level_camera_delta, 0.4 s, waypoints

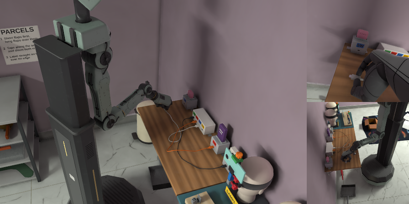R 95 1219 1560, 2 95 32, 100 -2 0, 3, tips 23 39 129, 25 68 131, 8 54 76, -13 52 67. Base. Camera 1244, 1 60 80, 100 -2 0

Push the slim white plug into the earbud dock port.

R514494502500534499497t500509496i501489495m500500500r500499500 B500500500
